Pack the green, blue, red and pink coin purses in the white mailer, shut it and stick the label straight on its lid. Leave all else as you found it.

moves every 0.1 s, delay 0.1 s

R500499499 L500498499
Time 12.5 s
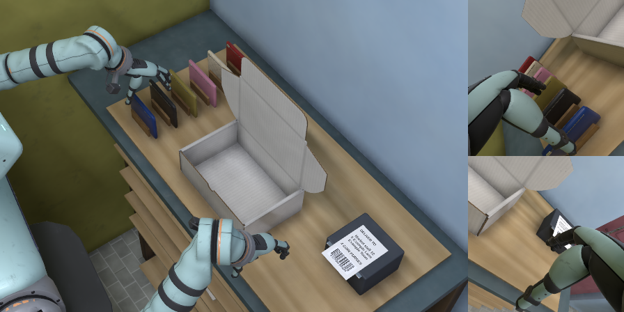C553 R512800411500600500588500548081t513490603i518589604m503590605e452805365 L451800521500600500412500452081t513510603i518411604m503410605e360776506

Re503500497
Re507501492
R499498498 L499498498
hold
hold
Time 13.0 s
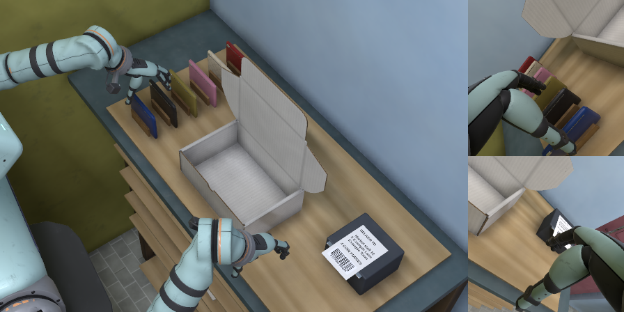C553 R512800411500600500588500548081t513490603i518589604m503590605e453805363 L451799521500600500412500452081t513510603i518411604m503410605e360776506

hold
B505497503
B517491510
B531484519
B542479525
B547477528
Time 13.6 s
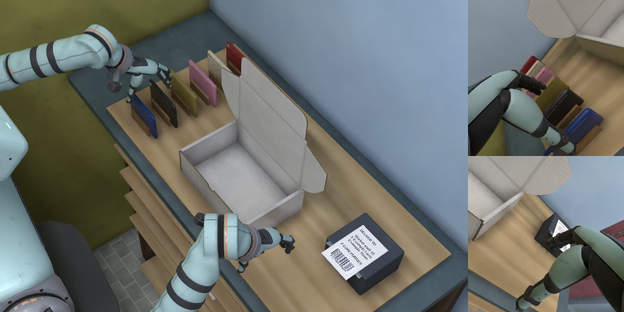C553 R520799416501600500586499552081t513490603i518589604m503590605e468805366 L454799523501600500414501448081t513510603i518411604m503410605e368776505

B545478527
B538481523
B527486516
B512494507
L493497498
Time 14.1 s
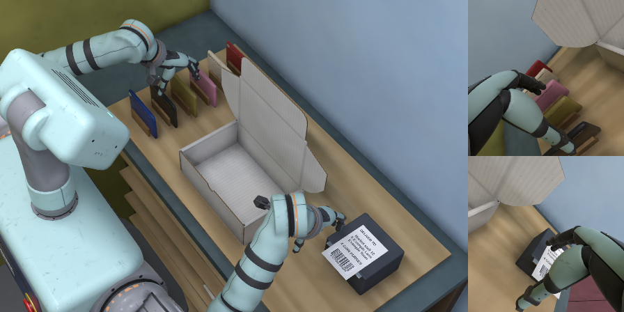C553 R542801427499600500581501558081t513490603i518589604m503590605e487805372 L469800529499600500419499442081t513510603i518411604m503410605e377776503

hold
hold
hold
R506502500
hold
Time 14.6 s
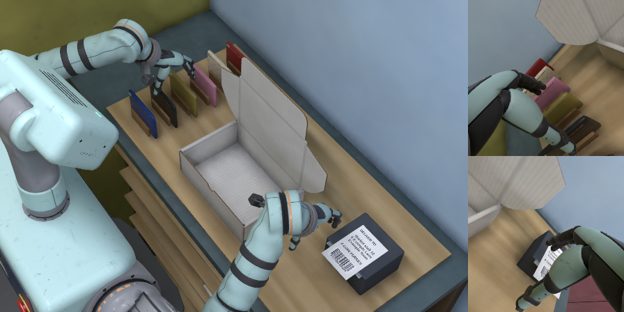C553 R540799427500600500581500558081t513490603i518589604m503590605e488805372 L466799529500600500419500442081t513510603i518411604m503410605e378776503

hold
hold
hold
R499497499500496499500t500502501i500498501m500498500e509500494 L502502510t500498501i500502501m500502500
R501495500501491499500t500507501i500493501m500492500e517500487 L505507522t500493501i500507501m500508500
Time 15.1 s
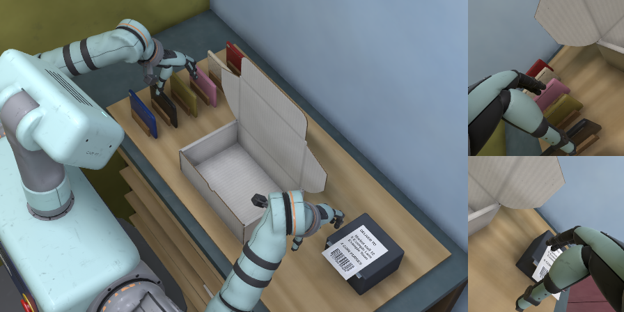C553 R541800427500600500581500559081t513490603i518589604m503590605e490805371 L467800529500600500419500442081t513510603i518411604m503410605e379776503

R501493500501486498500t500511501i500489501m500488500e521499484 L506509526t500489501i500511501m500512500
R499492500501483498500t500512500i500488500m500488500e524498482 L505508523t500488500i500512500m500512500
R498491499501482498500t500511500i500490500m500489500e529495478 L502506514t500488500i500511500m500512500
R497490499501482497500t500509501i500495501m500497500e533492475 L500503505t500488500i500511500m500512500
R497490499501482498500t500503500i500499500m500499500e531490476 L499501500t500496500i500503500m500505500
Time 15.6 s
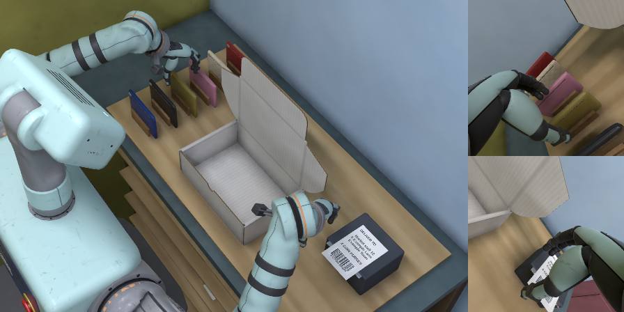C553 R541796428505600501561496579058t513504604i518574605m503575605e504803360 L469805541500600499419499442057t513495604i518426605m503426605e383777504

R498491499501482498500t500506500i500498500m500498500 L499501499t500489500i500506500m500502500
R499491500501482498500t501517498i500489499m500493499 L500501499t500498500i500502500m500502500
R499491500501482498500t500499500i500499500m500497500 L500501499t500496500i500505500m500505500
R499490500501482498500t500496500i500501500 L500501498t500498500m500502500
R499490500501482497500 L499501498t501483497i500511498m500505499
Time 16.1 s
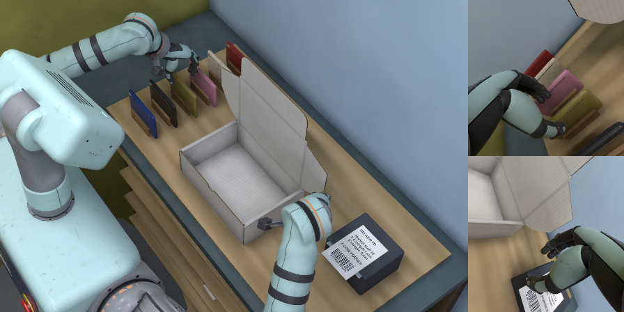C553 R540792429508600504533493594040t513516604i518567605m503570605e512800355 L469806541500600500419500442043t513488605i518433606m504432605e383778503

R498491500501482497500 L499500498t500499500i500501500m500502500
R498492499501483498500 L500500499
R499494499501489499500 Li500496501
hold
hold
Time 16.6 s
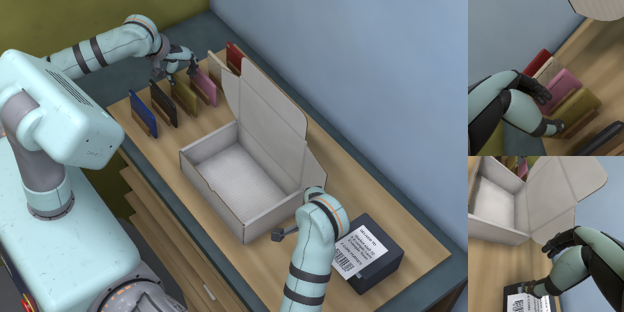C553 R539788429510599509504491600051t513508605i518571606m503571605e517797353 L469807541500600500419500442037t513485604i518436605m504435605e382778503

hold
hold
L499498498
R499498497 L499497497
L500496498
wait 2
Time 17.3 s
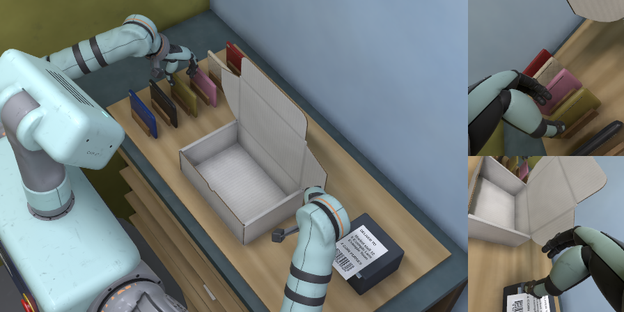C553 R539788429510599509503491600051t513508605i518571606m503571605e517796353 L469807541500600500419500442038t513486605i518435606m504435605e382778503

hold
R500496500501493499500e502498504 L500503499t500494500i500506500m500505500
R500493502501485498500e506495505 L500509499501499500500
R500491501501482497500e510492504 L500514499t500494500i500506500m500505500
R499491500501482497500e511491502 L500515500t500495500i500506500m500505500
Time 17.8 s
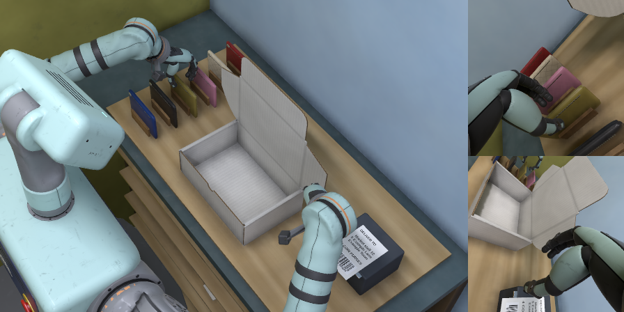C553 R539786430511599511489490599051t513508605i518571606m503571605e518796354 L469810541500600500419500441029t513482605i518440606m504439605e383779502

R499491500501482498500e511490502 L500513500t500496500i500506500m500505500
R499490500501482498500e511490503 L500510499t500496500i500506500m500505500
R498490500501482497500e511490504 L500506499t500496500i500506500m500505500
R498491499501482497500e511489504 Lt500496500i500506500m500505500
R499491499501482497500e511488504 Lt500495500i500506500m500505500
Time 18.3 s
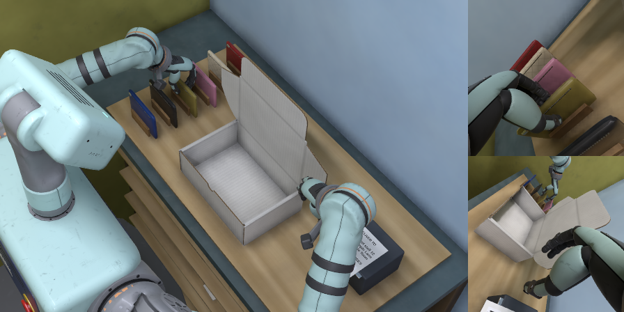C553 R539781431511598517452490587051t513508605i518572606m503571605e526789356 L470816541500600500419500441015t513475605i518449606m504447605e383783500

R499491500501482497500e510488505 Lt500495500i500507500m500505500
R498491500501482498500e510487506 L499493499t500497500m500505500
R499491500500482498500e511486506 L499485499t500500499i500502499m500505500
R499491500501482497500 L499474499t500500499m500506499
R498491500501482497500 L499464498t500492498i500506498m500501499
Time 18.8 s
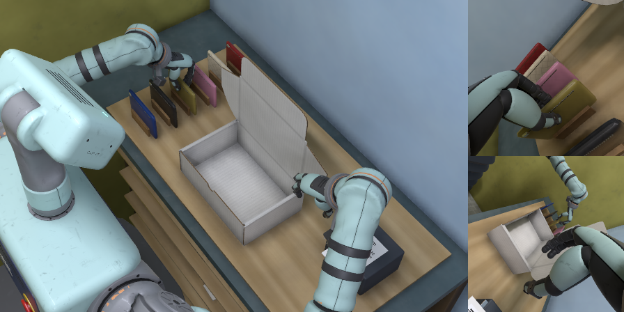C553 R538778432510597521427492568051t513508605i518572606m503571605e530784358 L470812541500600501419500441010t513475605i518453606m504453606e383781501

R498490499501482497500 L499459497500501501500t501486497i499509498m500501499
R499490499501482498500 L499461495500503502500t501481494i499512496m500502498
R499491500501482498500 L498470490501506505500t501483495m500504498
R499491500501483497500 L497480486501510508500t502484495i499513495m500505497
R499492499500486498500 L498487481501513510500
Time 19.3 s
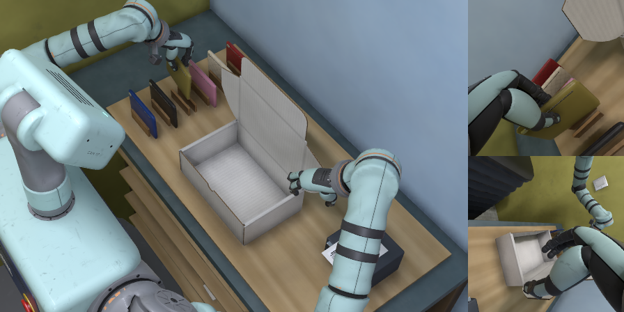C553 R538773432506596527407496536051t513508605i518572606m503571605e537773361 L469794538493600502414495449007t512473605i518454606m503452606e383769509

R499494499500489498500 L500492478502514511500e510489508
L504495476502515512500e515492507
L507497474501515512500e520492508
L509498473502514512500e523492508
L511499472502514512500e525493507
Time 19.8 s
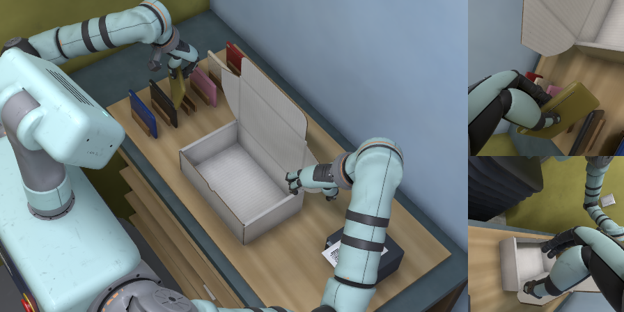C553 R537772433505596527404497527051t513508605i518572606m503571605e539770362 L471792525472595511407476473007t512473605i519454606m503452605e390764513

L511498472501515512500e528493506
L511498472501515512500e530495504
L510499472502515512500
L510499471502515512500
L510499472501514512500
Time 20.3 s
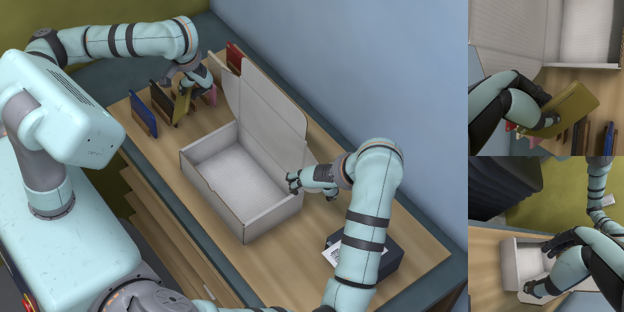C553 R537772433505596527404497527051t513508605i518572606m503571605e539770362 L476792512457587523410457495007t512473605i519454606m503452605e402761515

L511499472501514512500
L512501474502515512500
L514503475502515511500t504484495
L515505477501514511500
L516507479501514512500e536503488
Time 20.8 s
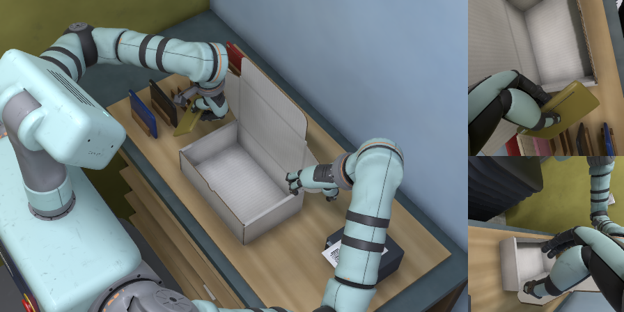C553 R538772432505596527404497527051t513508605i518572606m503571605e539770362 L483793499447575539424437517007t513473605i519454606m503452605e420757515

L517508480502515512500
L517509480502515511500
L517509480502515511500
L517508480502515511500e534495483
L516508480502514511500e533492482
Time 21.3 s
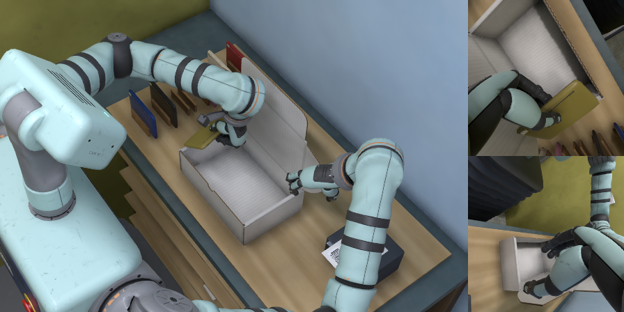C553 R538772432505596527404497527051t513508605i518572606m503571605e539770362 L492798489445561557448421533008t513473605i519454606m503452605e439757507

L515508481501514511500e531492480
L513506484501512509500
L509504488501509507500
L504502494
hold
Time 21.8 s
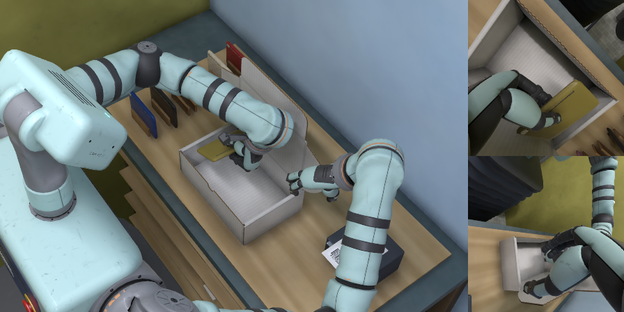C553 R538772432505596527404497527051t513508605i518572606m503571605e539770362 L500802481449549570471413540007t513473605i519454606m503452605e455753497

hold
hold
L499498499500501500500
L499498499
R499498500
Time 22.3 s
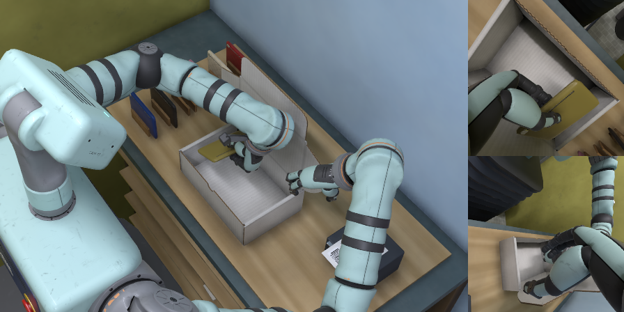C553 R538772432505596527404497527051t513508605i518572606m503571605e539770362 L500802481449550570471413540007t513473605i519454606m503452605e455754497

hold
hold
L498508500
L498519500
R498499500 L499526500
L499530501
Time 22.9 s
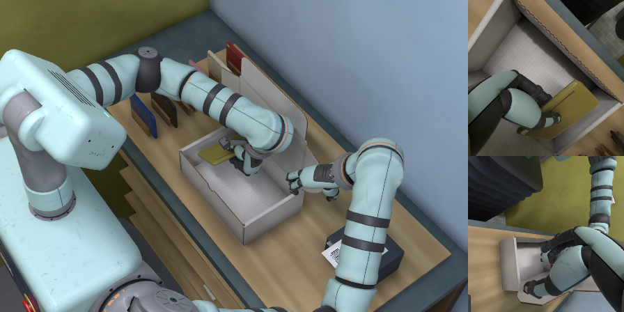C553 R538771432505596527404497527051t513508605i518572606m503571605e539770362 L500808481449550570471413540007t513473605i519454606m503452605e454760495

L498529500
L498524500e495523490
L499516500
L499509499
L499503499
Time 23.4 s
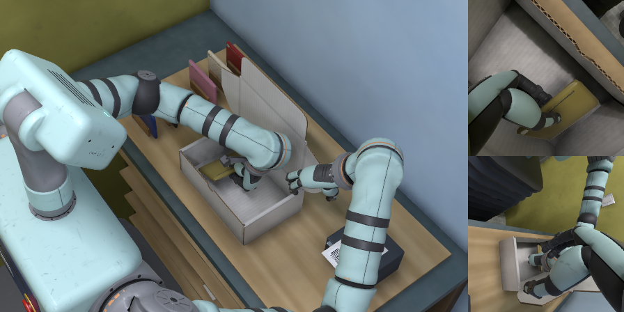C553 R537772433505596527404497527051t513508605i518572606m503571605e538770362 L500821482449550570471413540007t513473605i519454606m503452605e452769491

L498500500
hold
hold
hold
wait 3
L499499500499499500500
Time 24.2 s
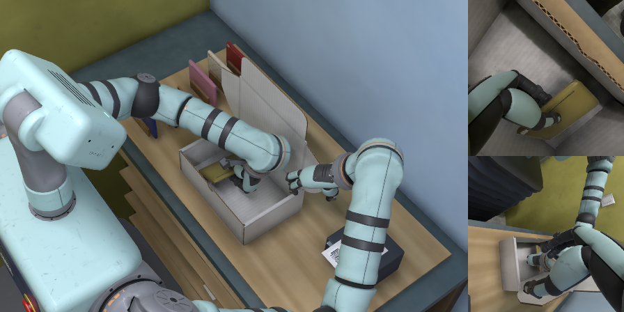C553 R537772433505596527404497527051t513508605i518572606m503571605e538770362 L500822482449550570471413540007t513473605i519454606m503452605e452770491

hold
L498498500500500500500i498513494
hold
L499499500t502491498i499507498m500502499
L500500499t500499500i500500501m500500501
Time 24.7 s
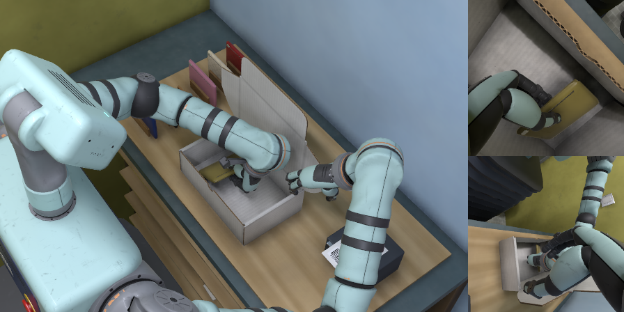C553 R537772433505596527404497527051t513508605i518572606m503571605e538770362 L500822482449550570471413540008t513473605i519454606m503453605e452770491

L500501498t500501500i500499500m500499500
L500502498t500502500i500498500m500498500
L501502496t500502499i500495500m500497499
L503502493500500499500t500502500i500495500m500497500
L505501491498500498500t500507499i500485498m500492500
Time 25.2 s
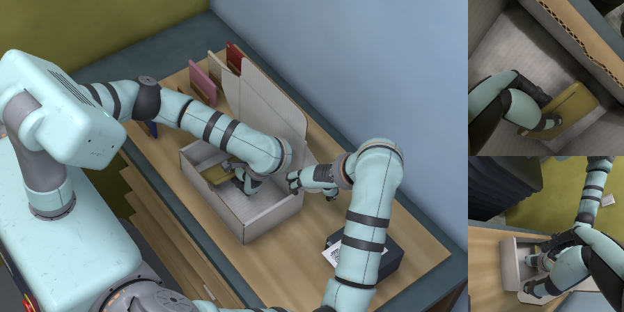C553 R537772433505596527404497527051t513508605i518572606m503571605e538770362 L501824480449550570471413540013t513477605i518453607m503450605e452770490

L507500490495500496500t500511499i500481498m500487500
L506495490494499495500i500484498m500487500
L504489492495496493500t500505500i500491499
L501481496497492492500m500492500
L497471501499488492500m500498500
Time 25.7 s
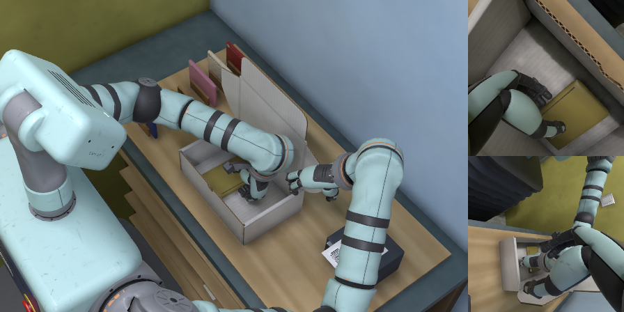C553 R537772432505596527404497527051t513508605i518572606m503571605e538770362 L504822476451560563461420545039t513487604i518435605m503436605e453771489

L494466505501485492500t500499500
L491466507502484492500
L488471511502484492500i499500500e487484520
L484479516500484491500
L481485519499484490500
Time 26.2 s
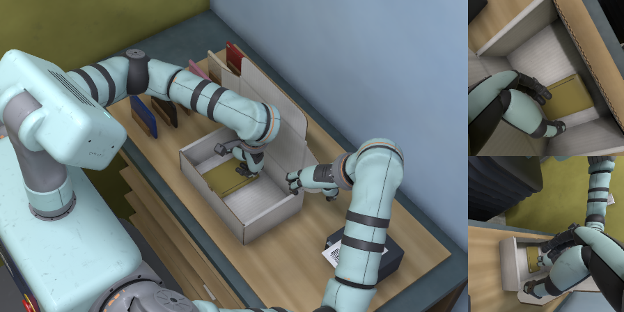C553 R537772432505596527404497527051t513508605i518572606m503571605e538770362 L500806479446567550438428530039t513486604i518435605m503435605e448761500

L479488521499485489500
L477491522498485488500
L477491522498485488500e460503516
L478491522498485489500
L478491522498485489500
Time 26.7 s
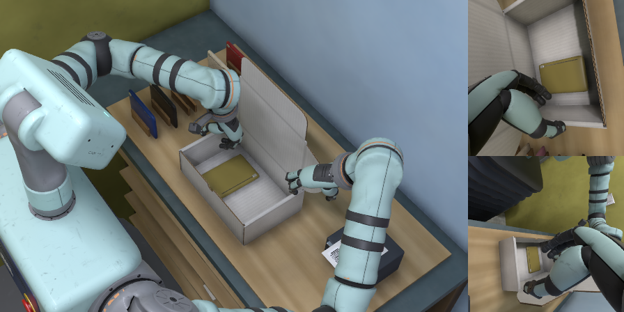C553 R537771433505596527404497527051t513508605i518572606m503571605e538770362 L489801490451581532417445510039t513486604i517435605m503435605e428760511

L477492522498486489500
L476493522498486489500
L475496522498485489500
L472499521499485489500e452501500
L470501521499485488500
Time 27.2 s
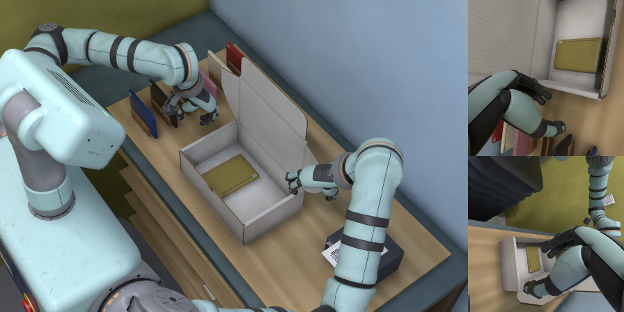C553 R537772433505596527404497527051t513508605i518572606m503571605e538770362 L474799504464592515407466485039t513486604i517435605m503435605e398758516

L469503521498485488500
L469504521498486489500
L469505521498485489500
L469505521498485488500e453490484
L468504521499485488500e456488482
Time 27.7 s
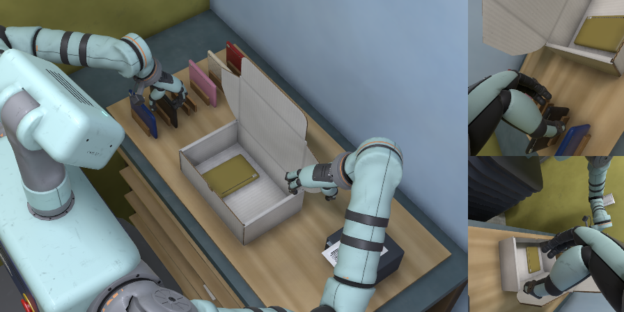C553 R537772433505596527404497527051t513508605i518572606m503571605e538770362 L460802514482598505409485462039t513486604i517435605m503435605e375754512

L469505519499486489500e461489481
L472507517499488491500e467495481
L478509513499490493500
L486510508499493495500
L493507504
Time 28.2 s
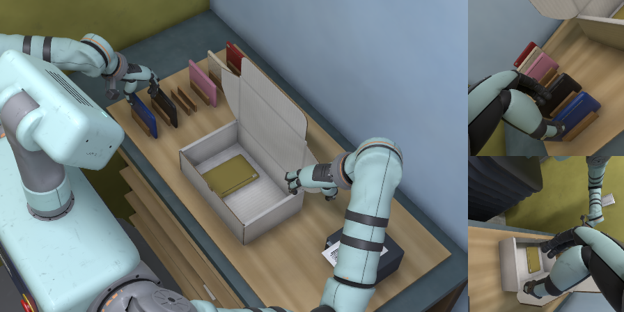C553 R537771433505596527404497527051t513508605i518572606m503571605e539770362 L446806523499600500418499443039t513486604i517435605m503435605e355751501

L498503500
hold
hold
hold
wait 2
L500499498
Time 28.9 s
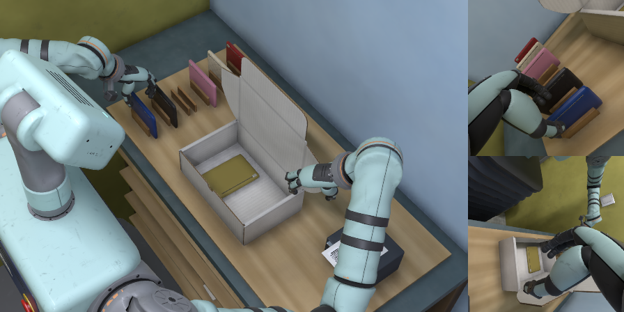C553 R537772433505596527404497527051t513508605i518572606m503571605e539770362 L445808524500600500419500441039t513486604i517435605m503435605e354752500

hold
L500498498
hold
hold
L500503498t500497500i500503500m500502500
L500509499t500495500i500505500m500505500
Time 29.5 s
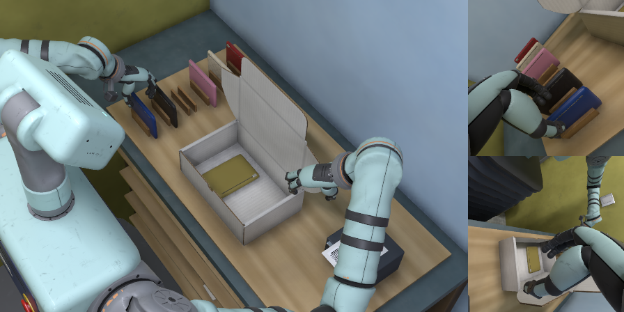C553 R537772433505596527404497527051t513508605i518572606m503571605e539770362 L446808524500600500419500441038t513486604i517435605m503435605e354753500

L501513499
L501515499500499499500t500496500i500505500m500505500
L501512499t500496500i500505500m500505500
L500508499t500496500i500505500m500505500
Lt500496500i500505500m500505500
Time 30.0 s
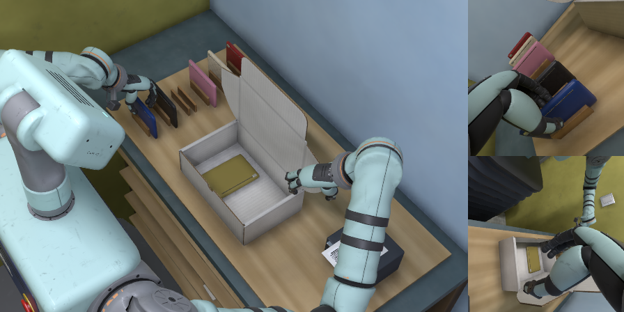C553 R537772433505596527404497527051t513508605i518572606m503571605e539770362 L446815524501600500419500441026t513480604i517442605m503442605e355759498

Lt500496500i500505500m500505500
L500499499t500496500i500505500m500505500
L500498499t500496500i500505500m500505500
L499492499t500495500i500505500m500505500
L499484499t500495500i500505500m500505500
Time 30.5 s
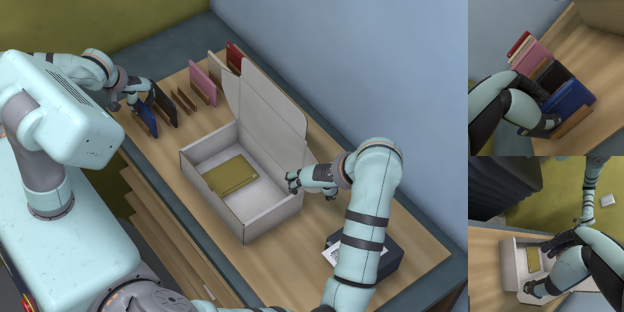C553 R537772433505596527404497527051t513508605i518572606m503571605e539770362 L446816524501600500419500441013t513475605i517450605m503449605e355760498

L500473499t500495500i500506500m500505500
L500464498t500497499i500502499m500501499
L501461497501501501500t500492498i500505498m501501499
L504463495501503503500t501486495i500507496m501503498
L510472492501507506500t501485495i500509496
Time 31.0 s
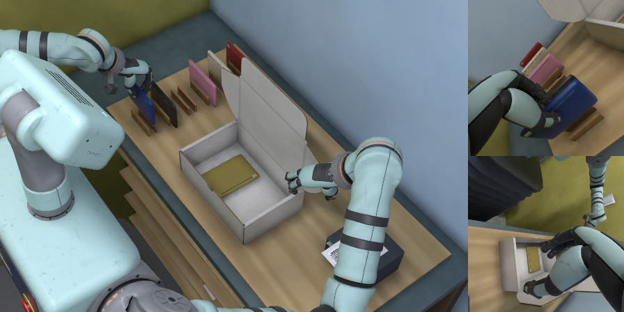C553 R537771433505596527404497527051t513508605i518572606m503571605e539770362 L447798523499600501418499442008t513473605i518452605m504451605e355744502

L515483489501510508500t501485495i499510497m500506498
L519491487501513510500i499510497e526498517
L521495486502514511500
L521496484502515512500
L521496483502515512500
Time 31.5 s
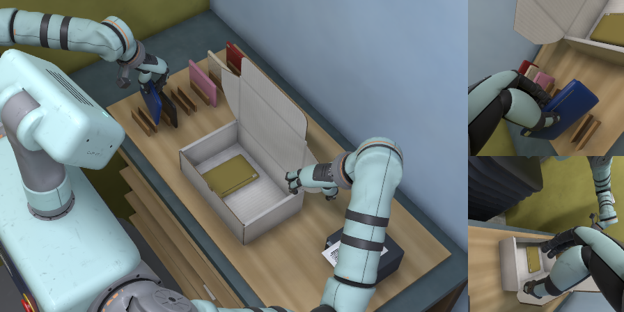C553 R537772433505596527404497527051t513508605i518572606m503571605e539770362 L455794518482598505409486460007t513472605i518452606m503452606e366741510

L522496483502515512500
L522497484502515511500
L522497484502515511500
L521497484502515512500
L521497484502514512500
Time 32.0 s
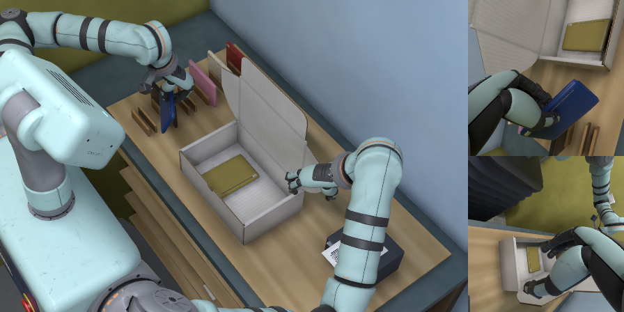C553 R537772433505596527404498527051t513508605i518572606m503571605e539770362 L467793510463591517407465486007t513472605i518452606m503452606e387749517

L521497483502514511500
L521497483502515511500
L520498483502515512500
L520499483502514512500
L519502482501514511500e540504492
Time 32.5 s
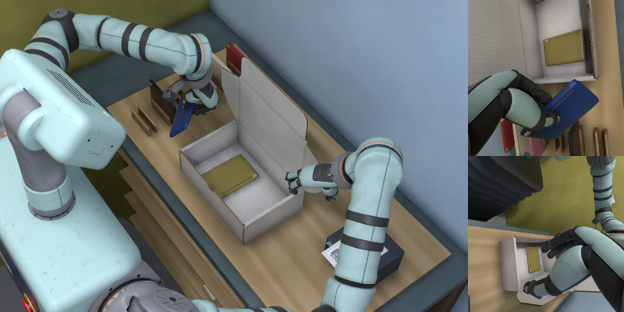C553 R537772433505596527404497527051t513508605i518572606m503571605e539770362 L478792502450580532417445509007t513472605i518452606m503452606e411750518

L518505481501515511500e538506490
L518507481502515511500e538504488
L517508480502514511500t502486495e538504486
L517508480502515512500
L517508480502515512500
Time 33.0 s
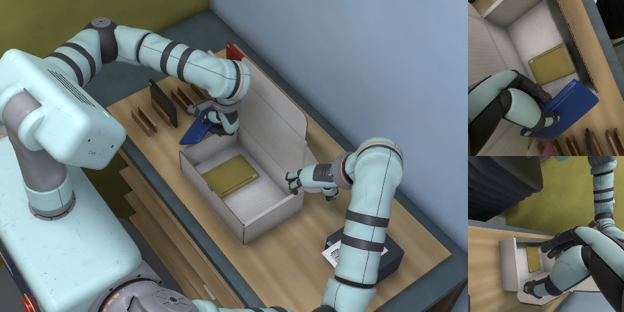C553 R537772433505596527404497527051t513508605i518572606m503571605e539770362 L488796493444567549437427528007t513472605i518452606m503452606e432751513

L517508480502515511500
L516508480502515511500
L515508481502514510500
L512507485501511509500
L509504488501509507500
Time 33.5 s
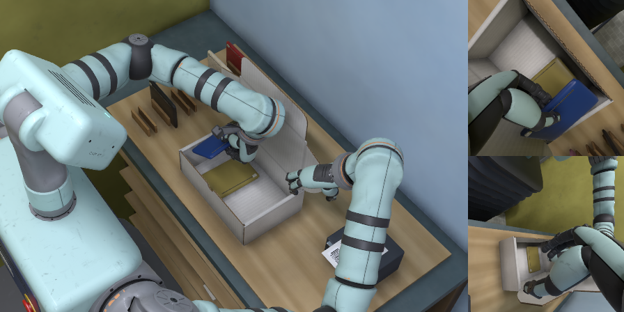C553 R537772432505596527404497527051t513508605i518572606m503571605e539770362 L498801483447552567466415539007t513472604i518452606m503452606e453752500

L504501493
L500499498500502500500
L499499500
hold
L499500500
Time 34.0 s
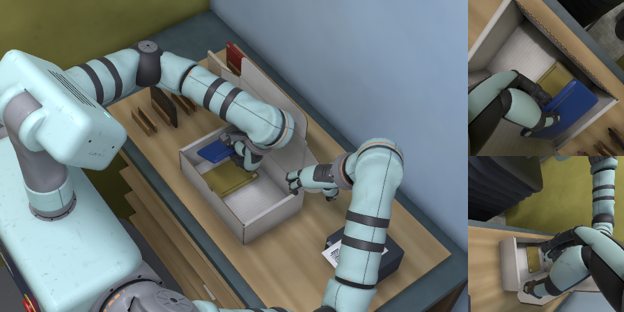C553 R537772433505596527404497527051t513508605i518572606m503571605e539770362 L500802481449550570470414541007t513472604i518452606m503452606e455753498

L499507500e499512496
L499515499e498519494
L499522499e498522492
L500526500e498524490
L499524500e497522490
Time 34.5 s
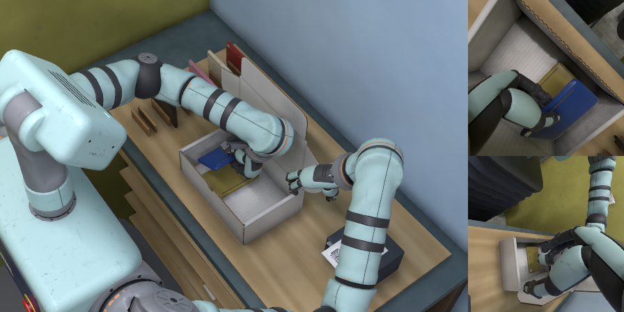C553 R537772433505596527404497527051t513508605i518572606m503571605e539770362 L501811481449550570470413540007t513472604i518452606m503452606e454762494

L499520499
L499514499
L499508499
L499503500
hold
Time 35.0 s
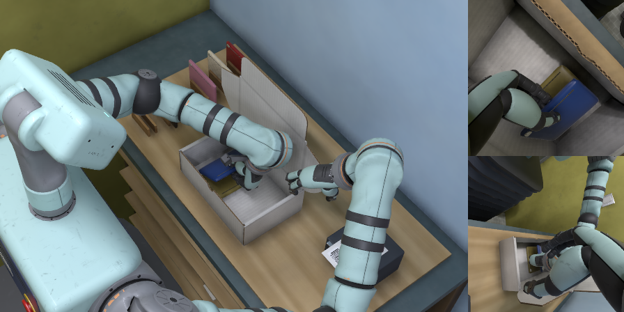C553 R537772432505596527404497527051t513508605i518572606m503571605e538770362 L501819481449550570470413540007t513472604i518452606m503452606e453767492

hold
hold
L498498499
L498499499t501493498i500505498m500503499
L499500499t499500500i500501500m500501500
L500501499t500501500i500499500m500499500
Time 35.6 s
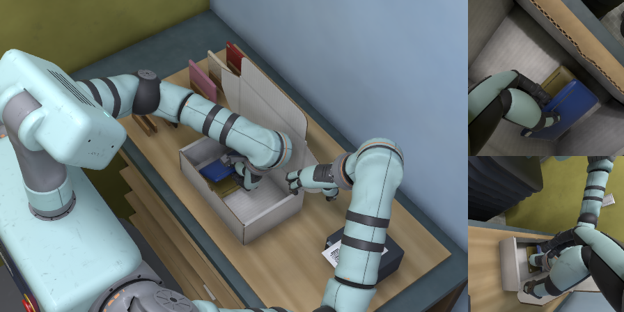C553 R537772433505596527404497527051t513508605i518572606m503571605e538770362 L501819481449550570470414540009t513473605i518452606m503452606e453768492

L501502498t500501500i500498500m500498500
L502502496t500501500i500497500m500497500
L503502493t500502500i500497500m500497500
L504501491498500499500t500508500i500490500m500491500
L506500490496500497500t500513499i500486499m500487499
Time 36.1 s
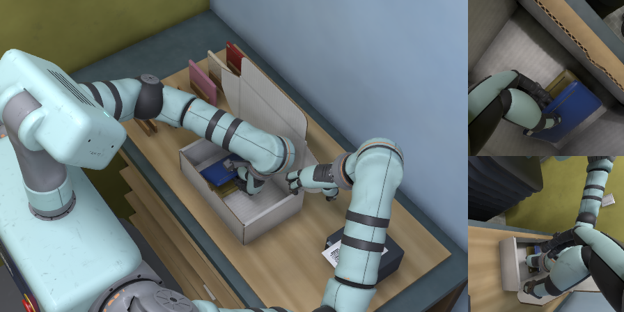C553 R537772433505596527404497527051t513508605i518572606m503571605e538770362 L503821478449551569470414541017t513476605i518447606m503447606e454769489

L506497490495499495500t500510499m500488499
L504492492494497493500t500506500
L500485496496493492500m500497500
L497477501499489492500
L494472505501486493500
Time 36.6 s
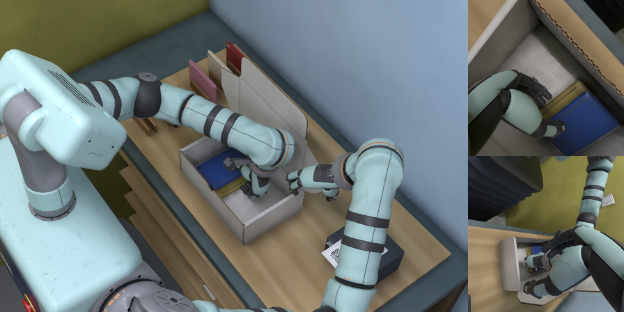C553 R537772432505596527404497527051t513508605i518572606m503571605e538770362 L505816475450562561455422543039t513486605i518435605m503435605e453767492

L492471507502485493500e493484517
L489474511502484492500
L486479515501484491500
L482485518499485490500
L479489520498485489500
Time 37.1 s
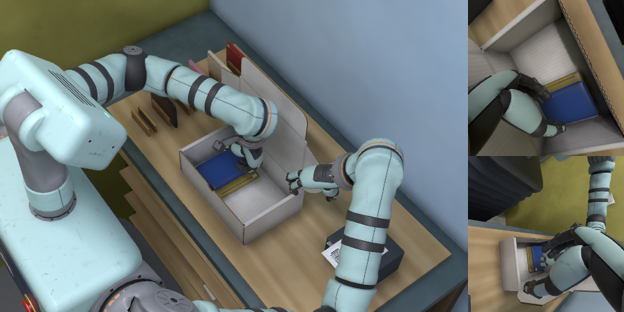C553 R538772432505596527404497527051t513508605i518572606m503571605e538770362 L498804481446570546433431526039t513486605i518435605m503435605e443760504

L478490522498485489500
L478491522498485489500e463503517
L478492522498486489500
L478492521499486489500
L479491522499485489500
